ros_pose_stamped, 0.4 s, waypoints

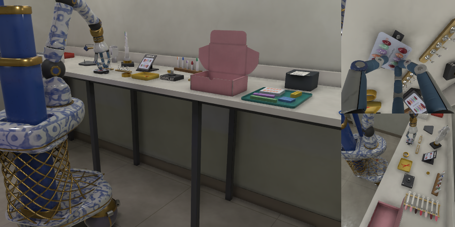R 494 -60 841, 18 -8 -98, 90 -39 20, 17, tips 0 -33 146, 8 4 147, -7 4 147. Base. Camera -1297 -922 1153, 92 24 -30, 24 -97 -1
pose: {position: {x: 0.4941, y: -0.0604, z: 0.8407}, orientation: {x: 0.833, y: 0.545, z: 0.054, w: 0.084}}
gripper: {position: 0.0174}
thumb: {thumb_x: 0.0000, thumb_y: -0.0329, thumb_z: 0.1464}
index: {index_x: 0.0075, index_y: 0.0043, index_z: 0.1470}
middle: {middle_x: -0.0074, middle_y: 0.0044, middle_z: 0.1471}
base: {forward: 0.0000, left: 0.0000, turn_left: 0.000}

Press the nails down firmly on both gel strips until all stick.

pose: {position: {x: 0.4888, y: -0.0591, z: 0.8469}, orientation: {x: 0.833, y: 0.545, z: 0.054, w: 0.085}}
gripper: {position: 0.0183}
thumb: {thumb_x: 0.0000, thumb_y: -0.0348, thumb_z: 0.1464}
index: {index_x: 0.0071, index_y: 0.0043, index_z: 0.1470}
middle: {middle_x: -0.0068, middle_y: 0.0042, middle_z: 0.1469}
